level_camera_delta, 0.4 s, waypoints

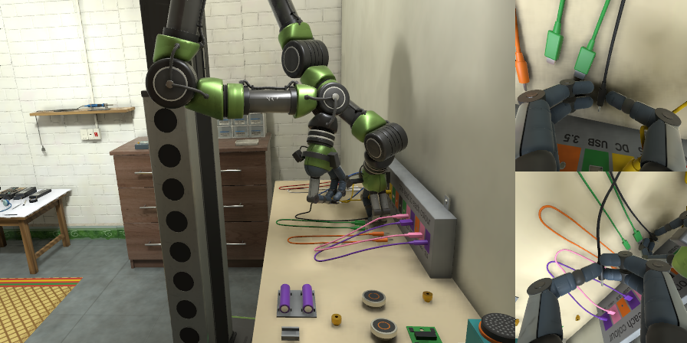R 156 333 879, 22 97 13, 70 -25 67, 0, tips 0 -8 126, 12 7 130, -12 9 130. L 284 425 980, 0 100 -2, -9 2 100, 15, tips 0 15 128, 12 -18 131, -12 -17 131. Base. Camera 1225, -1 27 96, 100 5 0

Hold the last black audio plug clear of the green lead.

R500500500t500517488i500485490m500483488 L497503503498501500492t500497502i500507500m500507500 B500500500
